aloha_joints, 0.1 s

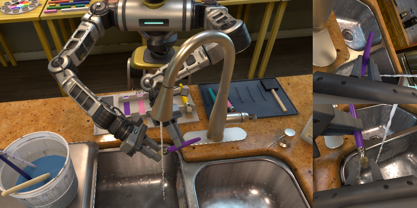R joints 74 23 -81 71 -70 42 -56, 573 43 921, 20 78 -59, 98 -13 17, 27. L joints 106 11 -119 95 51 -91 -16, 567 111 979, 72 46 -52, 69 -43 58, 15. Torso joints 386. Base. Camera 1045 102 1626, -70 -8 -71, -8 100 -4
[1.846, 0.200, -2.076, 1.660, 0.888, -1.588, -0.274, 0.14, 1.288, 0.395, -1.419, 1.236, -1.228, 0.736, -0.980, 0.24, 0.386, 0.000, 0.000, 0.000]

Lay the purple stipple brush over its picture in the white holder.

[1.847, 0.202, -2.078, 1.664, 0.884, -1.587, -0.274, 0.00, 1.287, 0.394, -1.417, 1.233, -1.225, 0.740, -0.985, 0.33, 0.386, 0.000, 0.000, 0.000]
